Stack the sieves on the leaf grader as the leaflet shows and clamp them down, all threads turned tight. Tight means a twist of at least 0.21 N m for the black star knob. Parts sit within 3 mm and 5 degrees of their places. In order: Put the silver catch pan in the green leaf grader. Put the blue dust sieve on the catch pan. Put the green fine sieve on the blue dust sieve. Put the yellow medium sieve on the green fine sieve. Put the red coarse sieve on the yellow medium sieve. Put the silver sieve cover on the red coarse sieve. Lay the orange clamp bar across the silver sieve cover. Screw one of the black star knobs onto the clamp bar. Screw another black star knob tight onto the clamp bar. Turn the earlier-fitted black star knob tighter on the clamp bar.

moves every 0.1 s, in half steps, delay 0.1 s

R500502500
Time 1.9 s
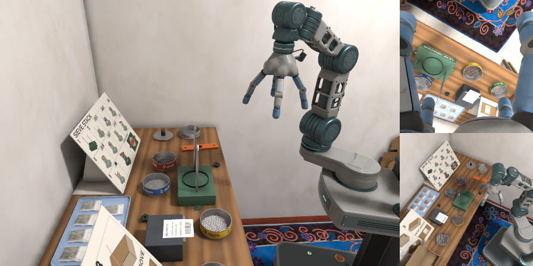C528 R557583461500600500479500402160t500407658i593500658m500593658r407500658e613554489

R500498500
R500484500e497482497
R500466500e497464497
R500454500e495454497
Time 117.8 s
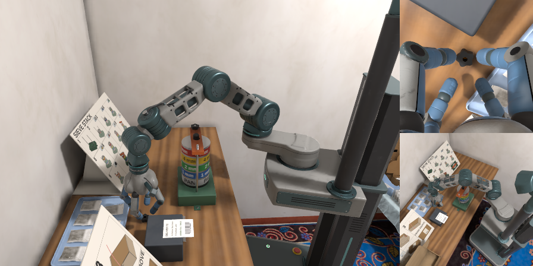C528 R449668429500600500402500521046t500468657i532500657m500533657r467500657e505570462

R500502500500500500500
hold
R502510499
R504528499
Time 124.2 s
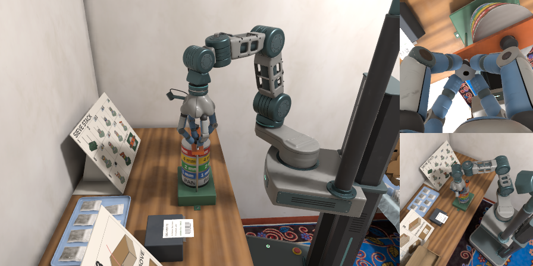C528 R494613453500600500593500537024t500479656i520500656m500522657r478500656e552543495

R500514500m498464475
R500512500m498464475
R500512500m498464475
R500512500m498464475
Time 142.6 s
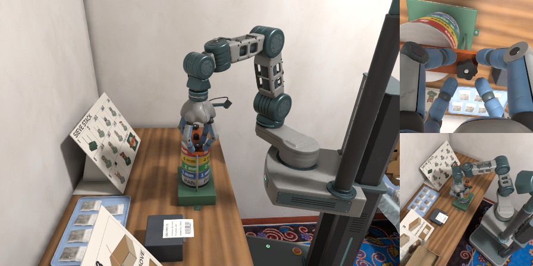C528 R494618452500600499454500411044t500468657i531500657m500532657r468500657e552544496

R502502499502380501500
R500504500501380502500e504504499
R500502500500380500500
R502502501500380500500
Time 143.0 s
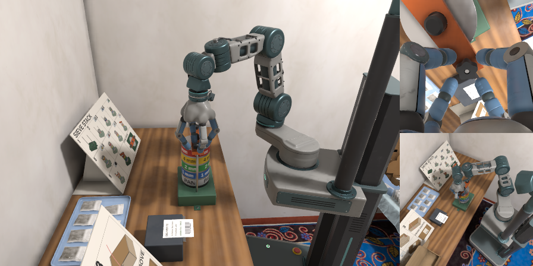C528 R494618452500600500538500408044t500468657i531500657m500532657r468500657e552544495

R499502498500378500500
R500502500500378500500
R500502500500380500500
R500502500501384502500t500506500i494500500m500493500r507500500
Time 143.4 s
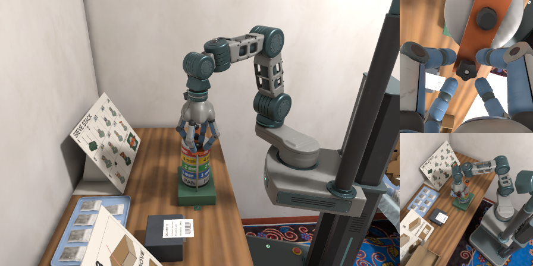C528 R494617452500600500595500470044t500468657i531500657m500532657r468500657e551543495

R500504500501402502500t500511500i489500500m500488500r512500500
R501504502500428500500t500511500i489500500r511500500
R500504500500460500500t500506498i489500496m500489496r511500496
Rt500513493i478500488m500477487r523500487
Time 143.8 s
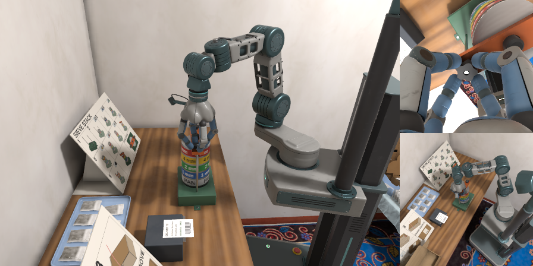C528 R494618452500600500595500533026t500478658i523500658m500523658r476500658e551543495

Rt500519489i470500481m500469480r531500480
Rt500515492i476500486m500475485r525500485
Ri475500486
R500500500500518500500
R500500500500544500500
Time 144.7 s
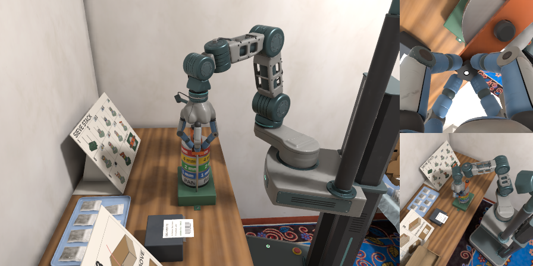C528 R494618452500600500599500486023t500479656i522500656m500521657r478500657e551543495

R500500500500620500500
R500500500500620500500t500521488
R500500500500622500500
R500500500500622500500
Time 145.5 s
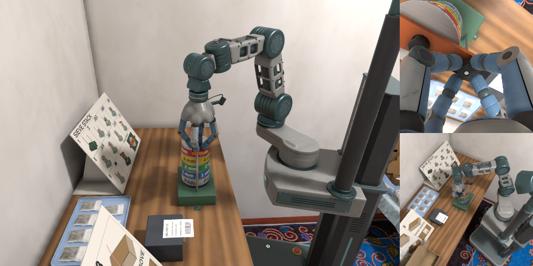C528 R495618452500600500469500405023t500479655i521500656m500521656r479500656e552544495

R498500501500622500500
R498500501500622500500
R498500501500622500500
R498500501500622500500
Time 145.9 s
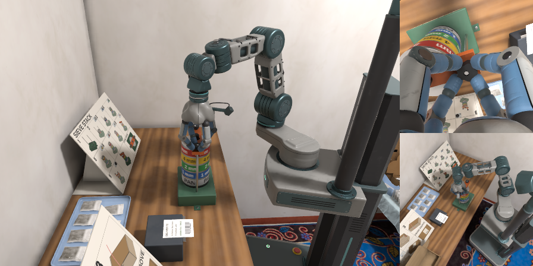C528 R495618452500600500407500462023t500479655i521500656m500521656r479500656e552544495

R498500501500622500500e502506499
R498500501500620500500
R498500501498620501500
R498500501498620501500
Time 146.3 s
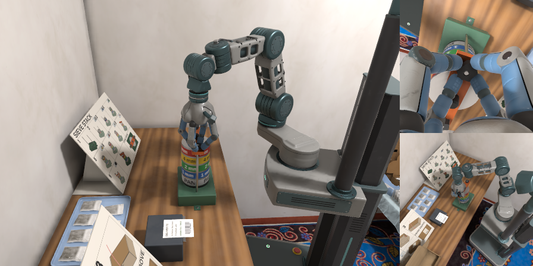C528 R495618452500600501412500547023t500479655i521500656m500521656r479500656e552545495

R498500501500622500500
R498500501500622500500
R498500501500622500500
R500500500498620501500t500520489i467500478m500467478r534500478e504506501
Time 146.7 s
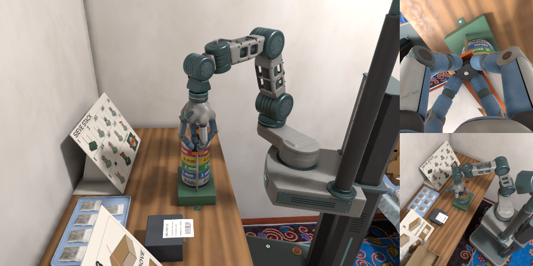C528 R494618452500600500479500598023t500479655i521500656m500521656r478500656e552545495

R500500500500608500500t500510495i483500491m500483491r517500491
R500500500500588500500t500499500i501500500m500501500r499500500
R498500501500540500500t500498500i502500500m500502500r497500500
R500498500498480501500t500496500i504500500m500504500r496500500
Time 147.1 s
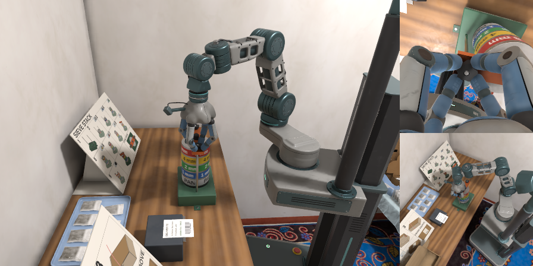C528 R494618452501600500553499585025t500478656i522500656m500522657r477500657e552546495

R500500500500430500500t500493501i507500500m500507500r494500500
R500502500500398500500t500492501m500508500r494500500
R500502500500384500500t500495501i505500500m500505500
R501502502500380500500i503500501
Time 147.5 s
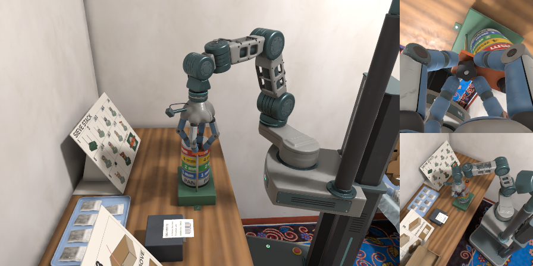C528 R494618452500600500517500598039t500471656i528500657m500529657r471500657e552545495

R500502500500378500500
R500502500500378500500m500500501
R500502500500380500500
R502502499500380500500e502504499
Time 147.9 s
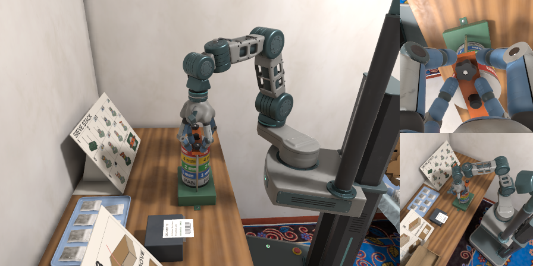C528 R494618452500600500436500576043t500469657i531500657m500531657r469500657e552544495

R500502500500380500500
R501502502500380500500
R500504500500378500500t500499501
R500504500500378500500
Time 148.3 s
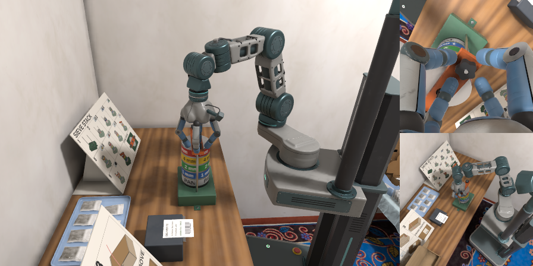C528 R494618452500600500400500500043t500469657i532500658m500531658r469500657e552545495

R502502499500380500500
R500502500500380500500
R500502500501378502500
R500502500501378502500
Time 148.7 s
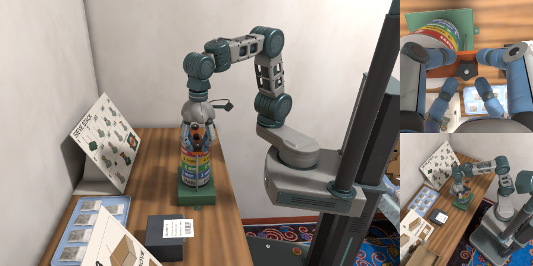C528 R494618452500600500436500423044t500468658i532500658m500531658r469500657e552544495

R500502500500380500500
R500502500502380499500
R499502498502380501500
R500502500501380502500e504504499
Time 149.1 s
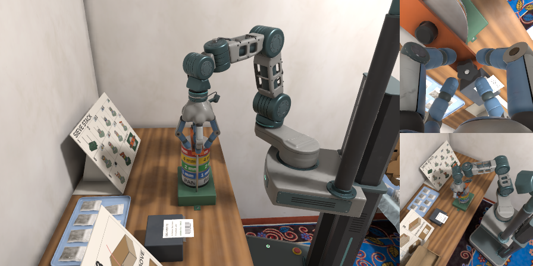C528 R494618452500600500518500402044t500468658i532500658m500531658r469500657e551543495

R500502500500380500500
R502502501500380500500
R500502500500378500500
R500502500500378500500t500502500i499500500m500498500
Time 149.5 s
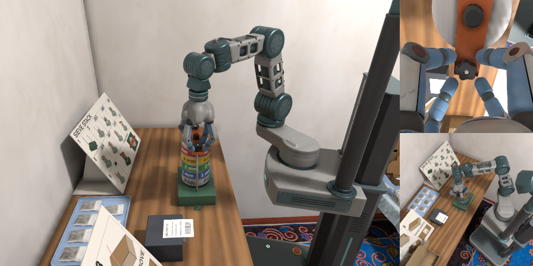C528 R494618452500600500587500450044t500468658i532500658m500531658r469500657e551544495

R500502500500392500500t500513500i488500500m500488500r511500501
R500504500500414500500
R500506500500446500500t500507499i494500499m500494499r507500500
R500504500500476500500t500502499i498500499m500497499
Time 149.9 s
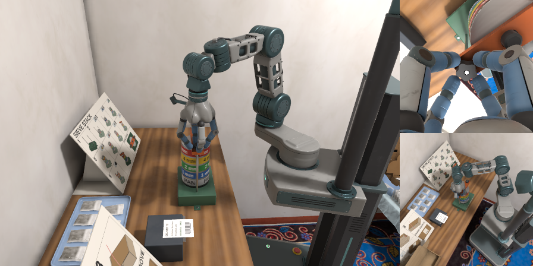C528 R494618452501600500597499525027t500478658i524500658m500524658r476500658e551543495

Rt500507496i491500495m500489495r509500495
Rt500512494i483500492m500482491r517500491
Rt500517491i475500486m500474485r525500486
R500502500501506502500t500523487i466500479m500464477r534500478
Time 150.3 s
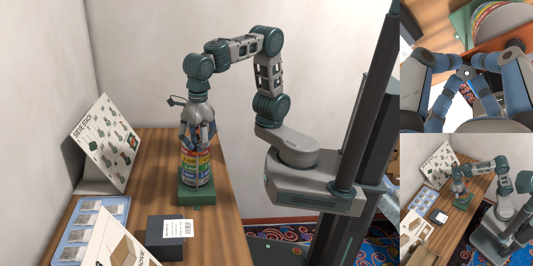C528 R494618452501600500594499535024t500479657i522500657m500522657r478500657e551543495

R500502500501528502500t500525486i464500476m500462475r536500476
R500500500498556501500t500525486i464500476m500462474r536500476
R500500500498586501500
R502500499500608500500e502506499
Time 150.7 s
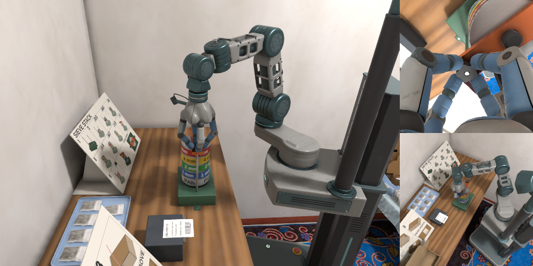C528 R494618452500600500600500508023t500480656i521500656m500522657r478500657e551543495

R502500499500616500500t500524486i464500476
R502500499500618500500
R502500499500618500500
R499500498500616500500
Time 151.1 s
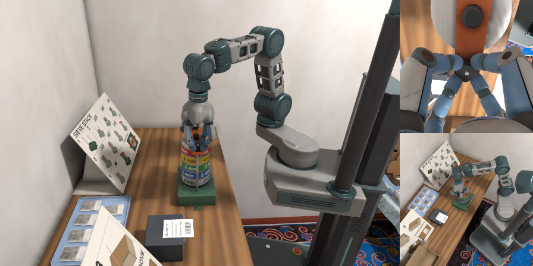C528 R494618453500600500573500431023t500480656i521500657m500522657r478500657e552544495

R499500498500616500500
R499500498500618500500
R499500498500618500500
R499500498500618500500
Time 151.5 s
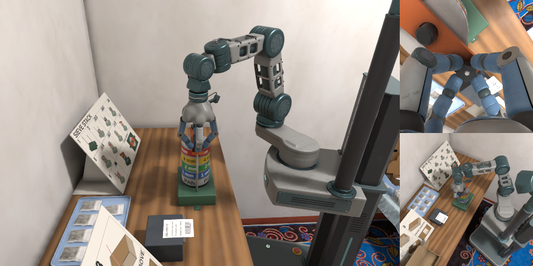C528 R494618453500600500497500400023t500480656i522500657m500522657r478500657e552544495

R499500498500616500500e502506499
R498500499500616500500
R498500499500618500500
R498500499500618500500i464501476m500461473r536501475
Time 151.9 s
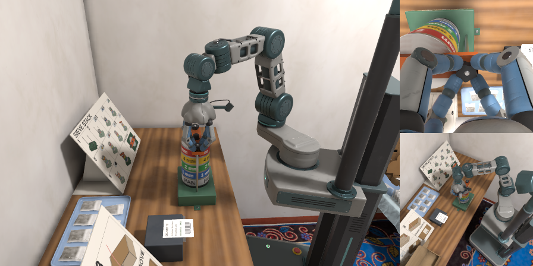C528 R495618453500600500423500436023t500480656i521500657m500522657r478500657e552544495

R498500499500618500500
R498500499500618500500
R498500499500618500500
R496500501500618500500e500504500
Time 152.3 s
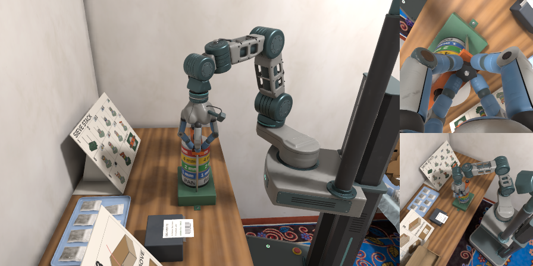C528 R495618452500600500401500515023t500480656i521500656m500522657r478500657e552544495

R496500501500618500500
R498500501501614502500t500517491i473501485m500471483r527501484
R498500501500596500500t500505498i492500496m500491496r508500496
R498498501498566501500t500499500i501500500m500501500r499500500
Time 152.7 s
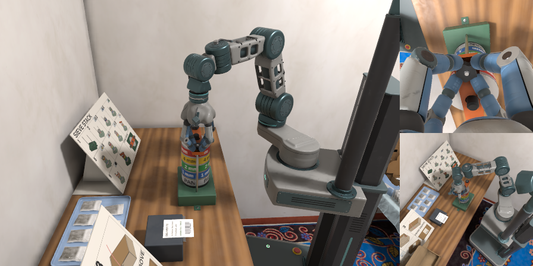C528 R495619452500600501443499582023t500480656i522500657m500522657r478500657e552545495

R499498502498512501500t500497500i503500500m500503500r497500500
R499498502500462500500t500495500i505500500m500505500r495500500
R500500500500422500500t500491500i509500500m500509500r492500500
R500502500500402500500t500491500i507500500m500507500
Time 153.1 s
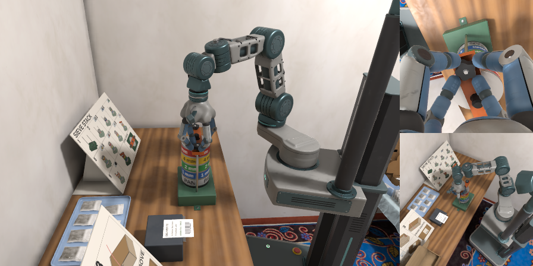C528 R494618452500600500442500582032t500475657i526500657m500526658r473500657e552544495

R500502500500394500500t500495500m500504500r496500500e502504499
R500502500500392500500r499500500
R502504501500392500500
R500504500500392500500
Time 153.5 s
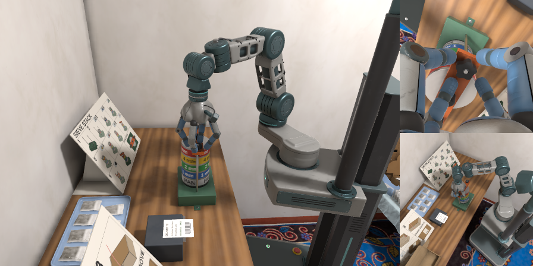C528 R494618452500600500402500519045t500468657i532500657m500532658r468500657e552545495

R500502500500392500500
R500502500500396500500t500506500i494500500m500492499r507500500
R500504500501412502500t500511500i489500500m500487499r512500500
R500504500501436502500t500511500m500488500r512500500
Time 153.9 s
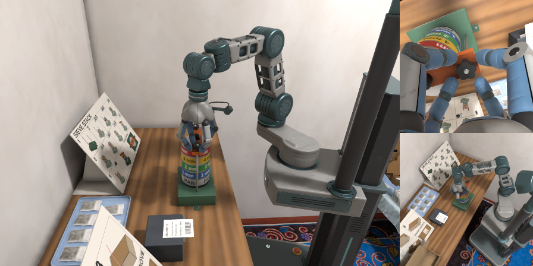C528 R494618452500600499416500446038t500471657i529500657m500528657r471500657e552544495

R500504500502466499500t500502500i498500500m500499500r501500500
R500502500502488499500t500507496i489500495m500489494r512500494
Rt500516490i474500485m500474484r526500484
R500502500t500524486i464500476m500464476r537500475
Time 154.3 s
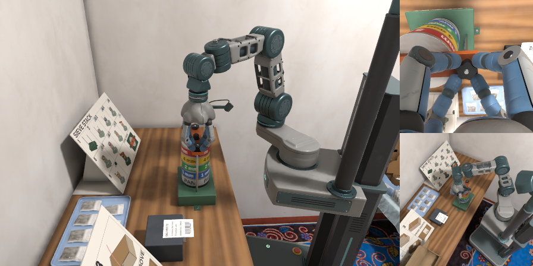C528 R494618452500600500430500429025t500478657i523500657m500521656r478500657e552544495

Rr535500476
R500500500500514500500t500522487m500466477
R500500500500538500500r534500477
R500500500500564500500
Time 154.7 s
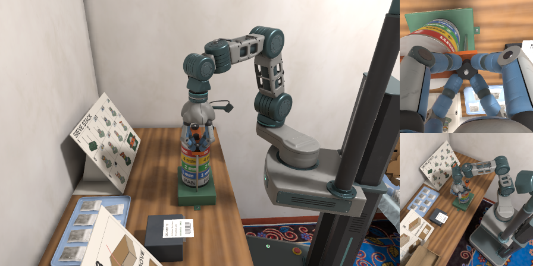C528 R494618452500600500425500434023t500479656i522500656m500520656r479500656e552544495

R500500500500586500500
R500500500500600500500e504508501
R500500500500604500500
R500500500498604501500
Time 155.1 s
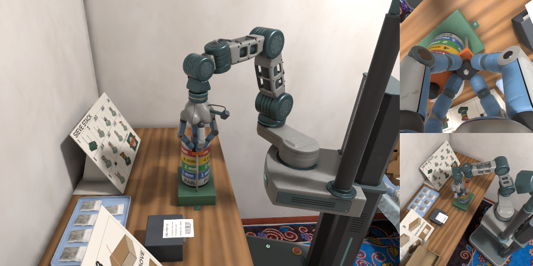C528 R494618452500600500400500491023t500479656i522500656m500520656r479500656e552544495

R500500500498602501500
R499500498500592500500
R499500498500576500500
R499500498500560500500
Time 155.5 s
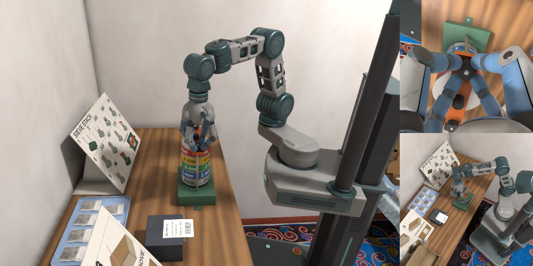C528 R494619452500600500417500556023t500479655i522500656m500521656r479500656e552545495

R499500498498548501500
R499500498500542500500
R499500498500540500500
R499500498500540500500
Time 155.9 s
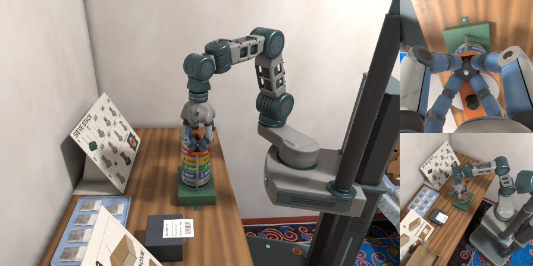C528 R494619452500600500440500580023t500479655i522500656m500521656r479500656e552545495

R500500500498542501500
R499500498498542501500
R498500499500542500500
R498500499500534500500
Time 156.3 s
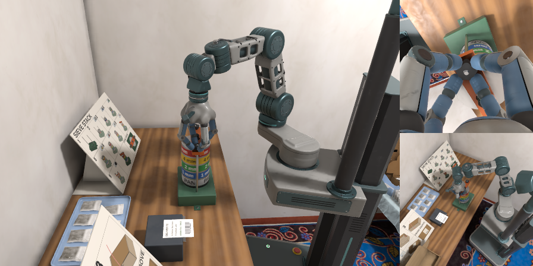C528 R494619452500600500465500594023t500479655i521500656m500521656r479500656e552545495

R500500500500524500500t500521489i468500479
R500500500500518500500
R500500500500518500500
R500500500500518500500
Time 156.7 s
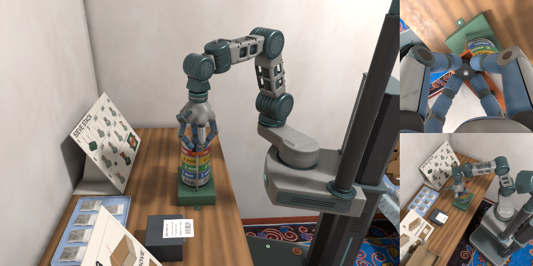C528 R494618452501600500479500598024t500478656i520500655m500521656r479500656e552545495

R500500500500518500500
R500500500500516500500
R500500500501516502500
R502500499501516502500
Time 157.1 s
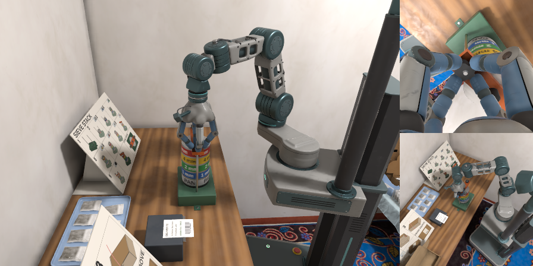C528 R494618452501600500489500599024t500478656i520500655m500521656r478500656e551545495

R502500499500516500500
R502500499498516501500t500522488m499465476r536500476
R502500499500516500500
R500500500500514500500
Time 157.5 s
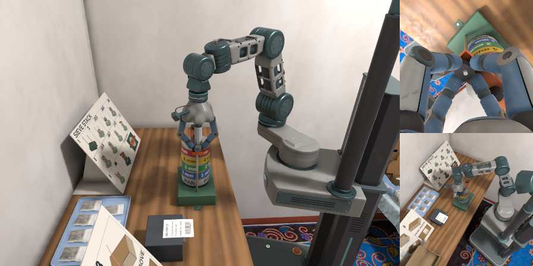C528 R494618452500600500499500600023t500479656i520500655m500521656r478500656e552545495

hold
R500500500
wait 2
Rt500515493i477500487m499474485r526500485
R500498500t500504498i493500497m500492497r508500497
Rt500499500i501500500m500501500r499500500
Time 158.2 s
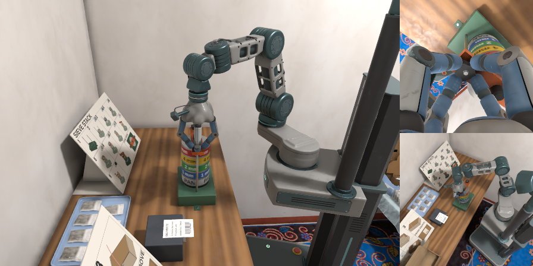C528 R494618452500600500502500600024t500479656i521500656m500521656r478500656e552545495

Rt500497500i503500500m500503500r497500500
Rt500495500i505500500m500506500r495500500
Rt500491501i509500501m500509500r492500500
Rt500493501
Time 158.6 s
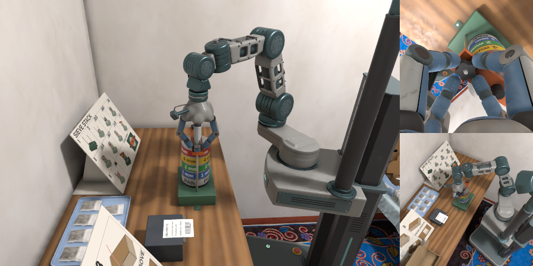C528 R494618452500600500503500600033t500474656i525500656m500526657r473500657e552545495

hold
R500500500
R500486500500498500500
R501472504500492500500
